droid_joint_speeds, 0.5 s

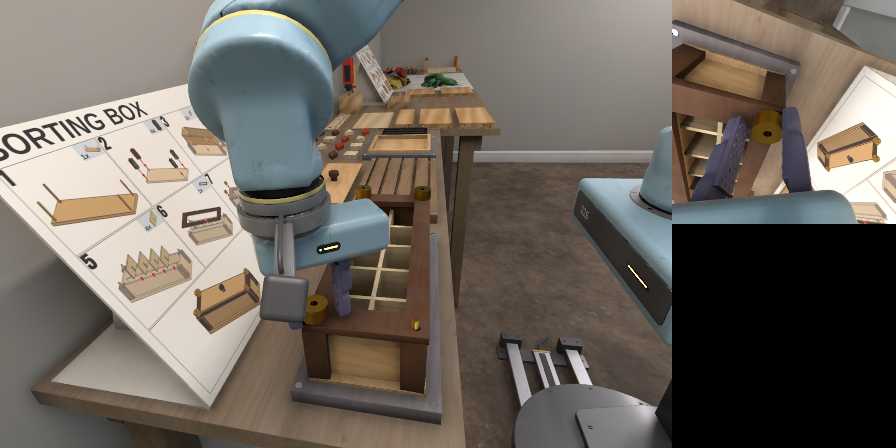R joints -40 48 -8 85 -6 56 72, 544 338 84, 0 1 -100, 85 52 0, 33. Torso joints 528. Base. Camera 443 574 297, 23 -86 -46, -97 -22 -7

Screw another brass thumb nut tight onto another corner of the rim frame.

[0.32, -0.02, 0.61, 0.07, -0.61, -0.03, -1.68, 0.55, 0.000, 0.000, 0.000, 0.000]
